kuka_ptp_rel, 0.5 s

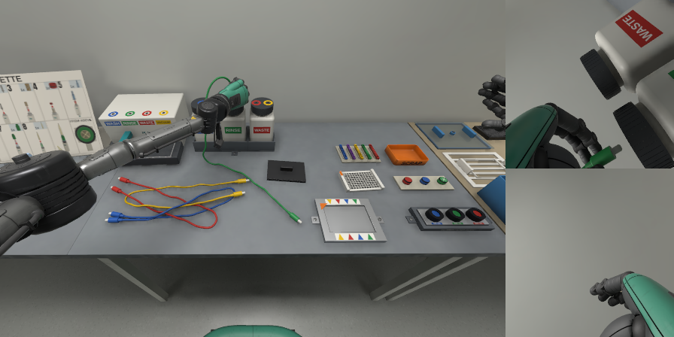R joints 6 26 44 97 -71 60 -167, 470 -454 364, 50 86 8, 82 -50 29, 96, tips 15 -12 123, 21 106 124, 4 106 125, -13 107 122, -28 104 102. L joints 70 21 -78 60 -31 -19 17, 775 72 237, 95 29 -10, -29 96 -1, 8, tips 16 -36 124, 24 -60 126, 6 -57 125, -10 -43 56, -22 -42 51. Torso joints 310. Base. Head 0 43. Camera 110 0 566, 68 0 -73, 0 -100 0

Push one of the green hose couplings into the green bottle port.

L: PTP_REL {A1 -0.24, A2 -0.14, A3 0.26, A4 -0.26, A5 -0.48, A6 0.16, A7 0.20}
L: GRIP(0.0)
